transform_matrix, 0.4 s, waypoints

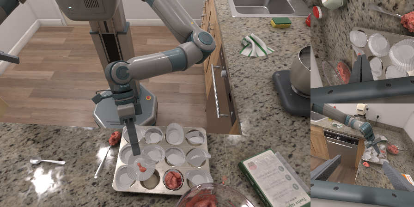R 617 -71 318, -11 89 -44, 99 14 4, 128. L 734 309 96, 61 20 -76, -73 -23 -64, 1. Camera 984 424 693, -60 -9 -80, -9 99 -5
right matrix: -0.103 0.989 -0.110 0.617 0.429 0.144 0.892 -0.071 0.897 0.044 -0.439 0.318; gripper: 0.128
left matrix: 0.303 -0.729 0.614 0.734 -0.953 -0.230 0.198 0.309 -0.003 -0.645 -0.764 0.096; gripper: 0.001

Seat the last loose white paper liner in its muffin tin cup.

right matrix: -0.104 0.989 -0.109 0.616 0.430 0.144 0.891 -0.070 0.897 0.046 -0.440 0.319
left matrix: -0.184 -0.744 0.642 0.749 -0.983 0.137 -0.123 0.342 0.003 -0.654 -0.756 0.098; gripper: 0.000
